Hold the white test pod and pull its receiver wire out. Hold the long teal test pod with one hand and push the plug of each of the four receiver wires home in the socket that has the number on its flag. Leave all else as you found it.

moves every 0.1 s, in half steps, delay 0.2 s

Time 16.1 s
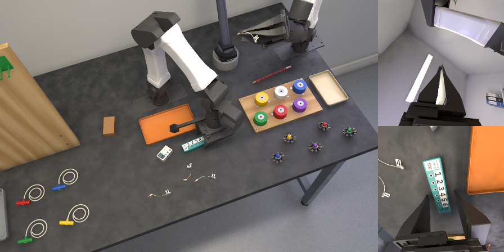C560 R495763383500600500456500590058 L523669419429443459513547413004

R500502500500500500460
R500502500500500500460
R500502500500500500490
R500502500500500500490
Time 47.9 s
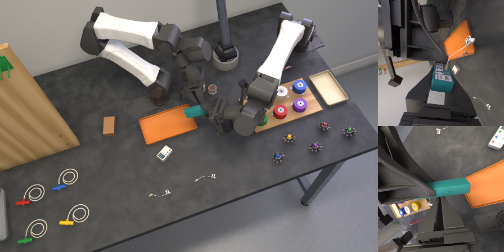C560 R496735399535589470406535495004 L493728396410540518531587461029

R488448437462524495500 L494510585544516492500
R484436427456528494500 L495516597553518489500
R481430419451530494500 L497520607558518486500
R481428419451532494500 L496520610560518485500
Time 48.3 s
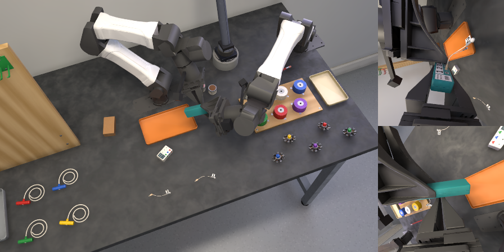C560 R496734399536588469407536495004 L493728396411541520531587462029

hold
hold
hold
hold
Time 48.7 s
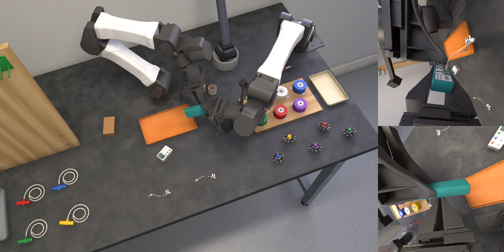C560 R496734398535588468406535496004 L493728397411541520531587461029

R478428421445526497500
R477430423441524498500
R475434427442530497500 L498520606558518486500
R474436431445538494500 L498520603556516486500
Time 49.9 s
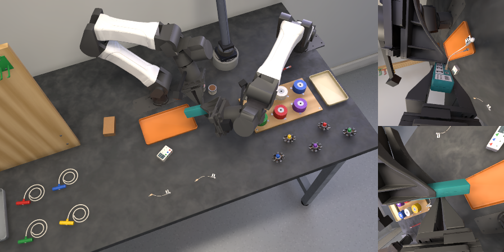C560 R496734398534587466406535496004 L493728396411541520531587461029

hold
hold
hold
hold
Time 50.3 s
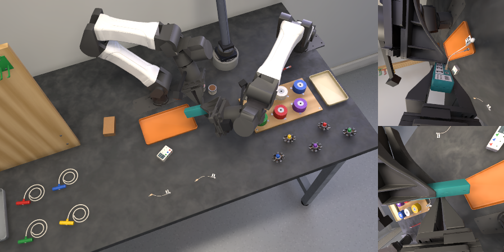C560 R496734398534587465406535496004 L493728396411541520531587461029

R481426419458532490500 L498518612
R484424416466534488500
R487424413466528490500 L498518612
R489424412459518494500
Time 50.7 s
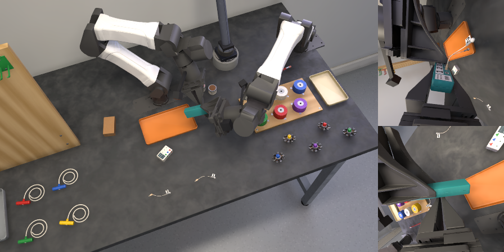C560 R496734398535588466407535496004 L493728396411541520531587461029

R486424415448516497500
R483426417441518498500
R484426419444528495500
R484426419449536490500
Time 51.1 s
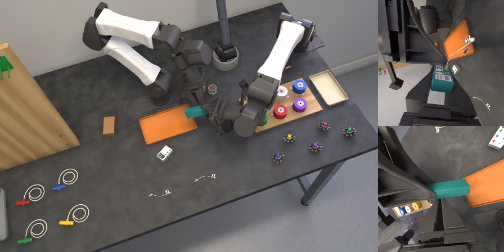C560 R496734398535590474407535495004 L493728396411541520531587461029

hold
hold
hold
hold
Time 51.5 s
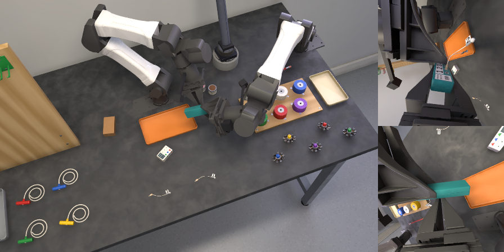C560 R496733398535589471406535494004 L493728396411541520531587462029

hold
hold
hold
hold
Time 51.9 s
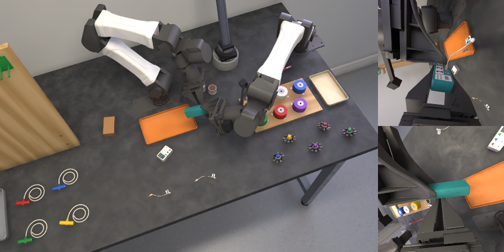C560 R496734398535589471406535494004 L493728396411541520531587462029

hold
R483428420446530493500
R480428423441528495500
R480434429438522498500 L498518606554518488500
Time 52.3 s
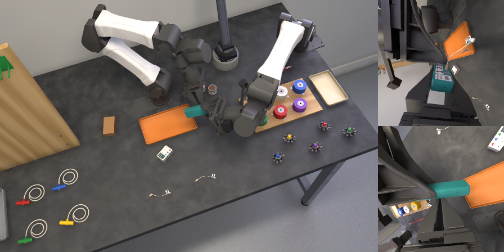C560 R496734398535589471406535494004 L493728396411541520531587462029

R479440434441520501500 L498516598551516488500
R481448441448526500500 L497516590547516489500
R479456448453532497500 L499516583544514489500
R478458450456536494500 L499514583
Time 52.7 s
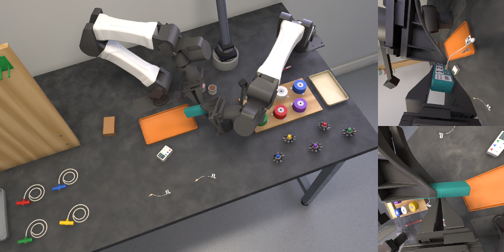C560 R496733398534587465406532488004 L493728396411540520531587462029

R476460451459536494500
R479458448466534493500
R482456446473532489500
R481450441479532487500 L499514586547514489500
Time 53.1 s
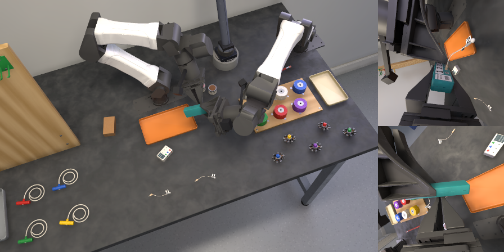C560 R496734398532585457405532493004 L493728397411540520531587461029

R482446440479534487500 L498514595550516489500
R481446439473532489500 L498514595
L498514595551516488500
hold
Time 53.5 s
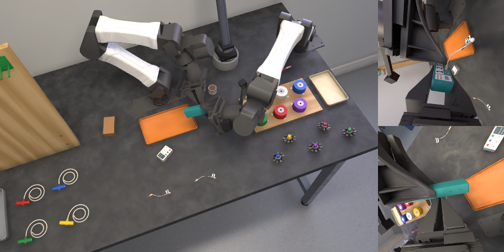C560 R496734398533586461407536502004 L493728397411541520531587461029

hold
hold
R482450443468524495500 L499510586546514490500
R483456450472522496500 L498510576540512493500
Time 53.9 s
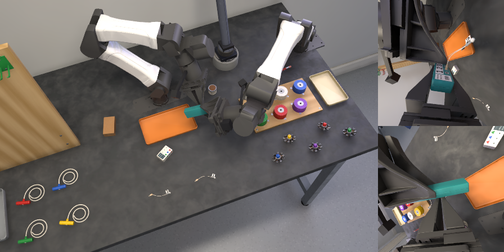C560 R496734398533587462407537503004 L493728397411541520532587461029

R486466461477518496500 L498508562531510495500
R488476473484514498500 L499504545521508496500
R489484483492510500500 L499498528514506498500
R490492493496506501500 L501496516507504499500
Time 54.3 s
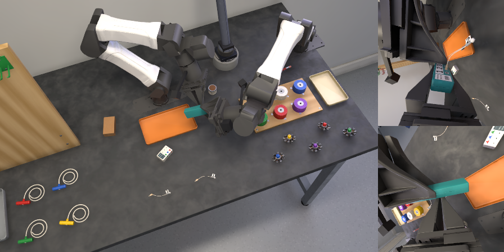C560 R496734398533587463407536503004 L493728396411541519532587462029

R490496498499504501500 L501492507504502502500
R489500500500504503510 L501492504501502501500
R490500498500506503508
hold
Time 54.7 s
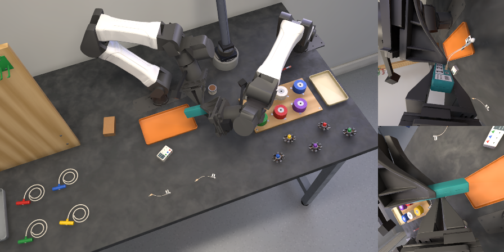C560 R496734399533587464407536503004 L494728396411542518532586461029

hold
R494498497
hold
hold
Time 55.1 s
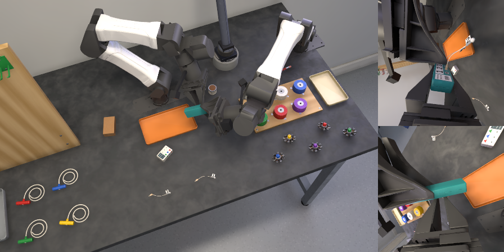C560 R495735399532588464407535504012 L494729396411542518532586461029

hold
hold
hold
hold
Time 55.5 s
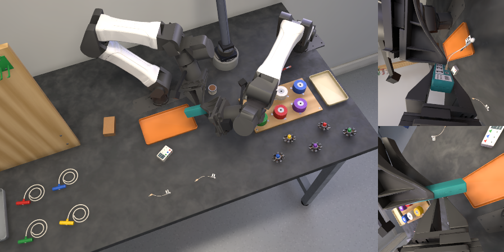C560 R495735399532588464407536504012 L494729396411542518532586461029

R496498498497494503500
R499500499494488503500
R501502501494482503500
R501504501496482504500
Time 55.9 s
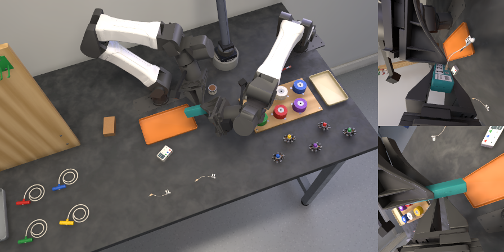C560 R495734399532588464407535503012 L494729396411542518532586461029

R501502501497488503500 L498492504
hold
hold
hold
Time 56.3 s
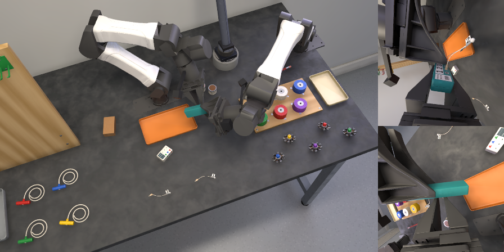C560 R496734399534587465406534492012 L494729396411542519532586461029

hold
R500504503501500499500
R500504503504502499500
hold
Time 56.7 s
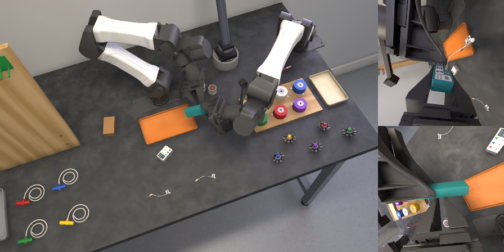C560 R496734399534587465406533492012 L494728396411542518532586461029

hold
R501498501500500497500
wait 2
R500500500500500500488
R500500500
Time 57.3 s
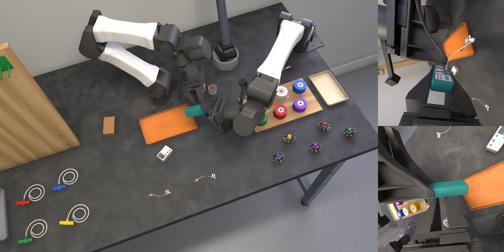C560 R496735399534588466406534493012 L494728396411542518532586461029

hold
hold
hold
hold
